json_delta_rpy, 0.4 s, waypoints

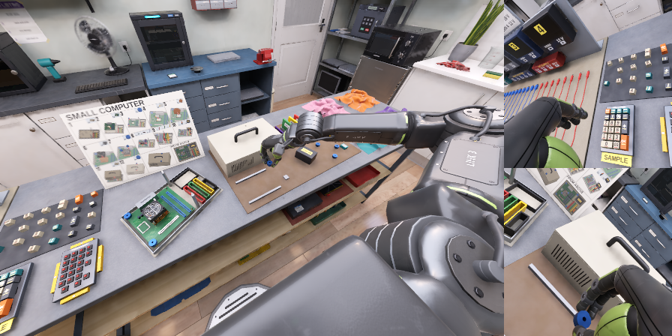R 447 -306 118, 0 0 -100, 96 29 0, 13, tips 16 31 124, 24 60 125, 7 59 125, -11 43 56, -22 42 51. L 348 467 220, 0 0 -100, -82 -57 0, 96, tips 15 12 123, 21 -106 124, 4 -106 125, -13 -107 122, -28 -104 102. Base. Head -28 48. Camera 90 -39 574, 59 -31 -74, -47 -88 0

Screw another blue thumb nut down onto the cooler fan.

{"right": {"position": {"x": 0.4, "y": 1.0, "z": 0.3}, "rotation": {"roll": -0.1, "pitch": 0.0, "yaw": 0.0}, "grip": 0.00, "thumb": {"thumb_x": 0.8, "thumb_y": 14.0, "thumb_z": -4.6}, "index": {"index_x": -1.4, "index_y": -7.4, "index_z": -2.3}, "middle": {"middle_x": -0.6, "middle_y": -7.6, "middle_z": -3.2}, "ring": {"ring_x": -0.2, "ring_y": 0.3, "ring_z": -0.1}, "little": {"little_x": 0.4, "little_y": 0.0, "little_z": -0.1}}, "left": {"position": {"x": 0.5, "y": 1.1, "z": -0.6}, "rotation": {"roll": -0.1, "pitch": 0.0, "yaw": 0.0}, "ring": {"ring_x": -0.1, "ring_y": 0.0, "ring_z": 0.0}}, "base": {"forward": 7.8, "left": 61.2, "turn_left": 7.0}}
